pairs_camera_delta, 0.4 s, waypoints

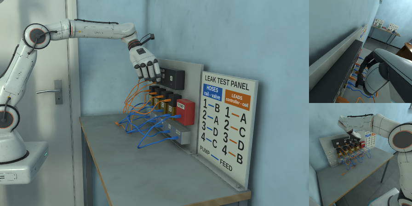R 6 -89 1256, 28 91 31, 34 20 -92, 0, tips 25 54 155, 28 77 157, 9 64 88, -14 61 79, -32 60 71. Base. Camera 436, 2 -98 -21

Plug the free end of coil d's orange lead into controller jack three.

position x=+5 y=+0 z=+2 rotation rx=+0.0 ry=-0.1 rz=+0.0 grip=+1 thumb thumb_x=+3 thumb_y=+13 thumb_z=-6 index index_x=+1 index_y=-13 index_z=-8 middle middle_x=+0 middle_y=+0 middle_z=+0 ring ring_x=+0 ring_y=+0 ring_z=-1 little little_x=+1 little_y=+0 little_z=+0 | base forward=+0 left=+0 turn_left=+0.0
